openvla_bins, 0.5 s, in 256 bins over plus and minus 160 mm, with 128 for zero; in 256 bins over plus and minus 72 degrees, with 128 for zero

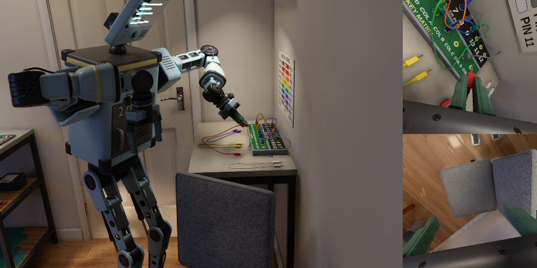R -177 31 1167, 6 95 32, 53 -30 79, 110. L 199 -50 1691, 72 70 3, 39 -36 -84, 11. Base. Camera 637, -6 -95 -32

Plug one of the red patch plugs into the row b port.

128 128 128 128 128 128 255 152 85 186 77 73 122 0 128 128 128
